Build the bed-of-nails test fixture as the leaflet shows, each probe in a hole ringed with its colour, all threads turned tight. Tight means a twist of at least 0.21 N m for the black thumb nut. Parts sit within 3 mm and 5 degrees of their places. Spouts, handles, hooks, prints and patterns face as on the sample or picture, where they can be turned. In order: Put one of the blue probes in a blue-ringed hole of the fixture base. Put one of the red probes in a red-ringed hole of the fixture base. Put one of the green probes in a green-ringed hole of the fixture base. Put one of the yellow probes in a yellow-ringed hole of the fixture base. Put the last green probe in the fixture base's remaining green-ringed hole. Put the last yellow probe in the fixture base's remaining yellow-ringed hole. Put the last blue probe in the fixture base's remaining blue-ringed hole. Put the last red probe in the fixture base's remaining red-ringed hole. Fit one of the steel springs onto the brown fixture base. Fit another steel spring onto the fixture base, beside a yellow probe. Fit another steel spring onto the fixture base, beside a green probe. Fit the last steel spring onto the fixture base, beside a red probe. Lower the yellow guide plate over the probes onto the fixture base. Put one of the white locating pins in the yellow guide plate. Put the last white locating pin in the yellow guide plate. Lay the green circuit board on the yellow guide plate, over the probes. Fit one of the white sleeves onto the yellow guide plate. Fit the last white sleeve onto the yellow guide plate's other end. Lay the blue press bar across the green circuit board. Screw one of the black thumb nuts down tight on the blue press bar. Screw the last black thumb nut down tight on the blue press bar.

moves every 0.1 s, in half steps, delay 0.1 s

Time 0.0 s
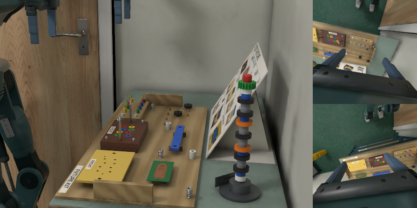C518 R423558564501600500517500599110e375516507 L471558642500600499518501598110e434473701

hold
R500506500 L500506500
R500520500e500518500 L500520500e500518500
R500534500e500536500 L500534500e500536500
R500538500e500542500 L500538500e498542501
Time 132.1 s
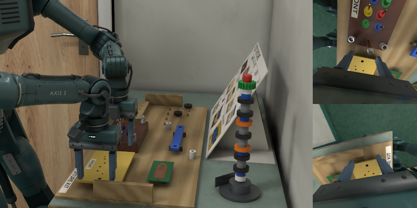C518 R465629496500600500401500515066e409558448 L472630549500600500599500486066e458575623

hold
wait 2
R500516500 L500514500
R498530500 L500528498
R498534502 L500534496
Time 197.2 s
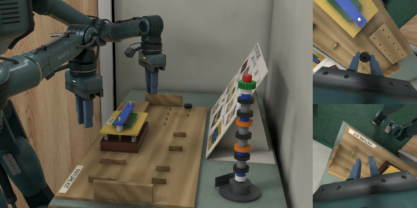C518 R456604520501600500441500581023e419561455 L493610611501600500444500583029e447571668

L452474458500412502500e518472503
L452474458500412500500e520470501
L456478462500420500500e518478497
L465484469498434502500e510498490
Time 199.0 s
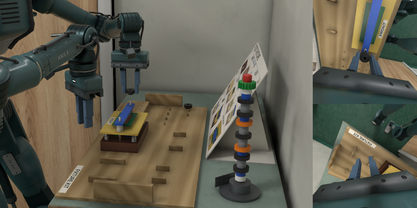C518 R456604520501600500441500581023e419561455 L479609598500600500401500515029e450568666

L500522494
L500518498
L498514500
L500512500
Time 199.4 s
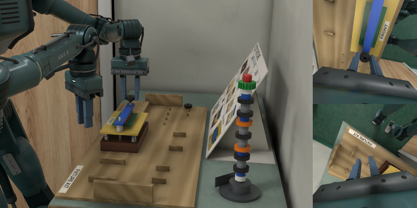C518 R455604520501600500441500581023e419561455 L479613597500600500401500515029e450570665

L502512500
hold
hold
hold
L500502500500544500500
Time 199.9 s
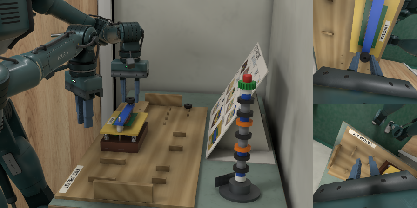C518 R455604520501600500441500581023e419561455 L479614597500600500401500515029e449570665

L500502500500592500500
L500502500500608500500e512474510
L500502500500608500500
L500502500500608500500
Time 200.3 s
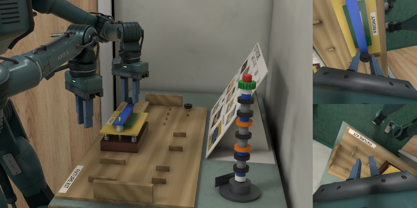C518 R455605520501600500441500581023e420561455 L479614597500600500430500572029e452566667

L500502500500610500500
L500502500500610500500
L500502502500608500500
L500502502500608500500e508476504
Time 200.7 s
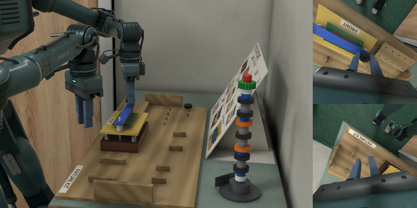C518 R456604520501600500441500581023e420561455 L479614597500600500506500600029e453562668

L500502502500608500500
L500502502500610500500
L500502502500610500500
L500502502500608500500
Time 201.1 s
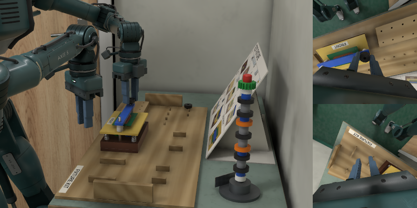C518 R456604520501600500441500581023e419561455 L479614597500600500578500563029e455558668

L500502502500608500500
L500502502502610500500
L500502502502608500500e508480502
L500502502500608500500
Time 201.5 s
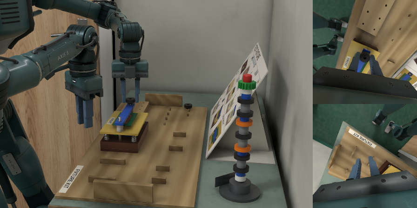C518 R456604520501600500441500581023e419561455 L479614597500600500599500485029e456554668

L500502502500610500500
L502502502500608500500
L502502502500610500500
L502502502500610498500
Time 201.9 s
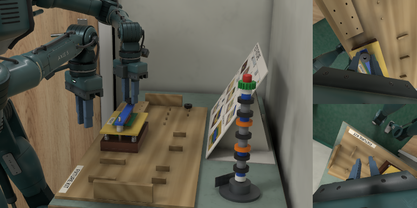C518 R455604520501600500441500581023e419561455 L479614597500600500546500411029e457551668

L502502502500608498500e506482500
L502502502500608500500
R500500500 L502502502500608500500
L502502502500610500500
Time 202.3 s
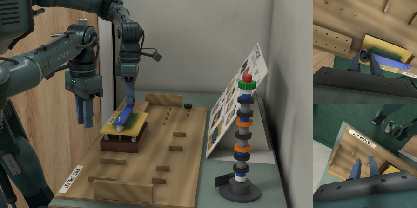C518 R455604520501600500441500581023e420561455 L479614597500600500466500406029e458548668

L502502502500602500500
L502502502500570498500
L502502502500534500510
L502502502500516500507
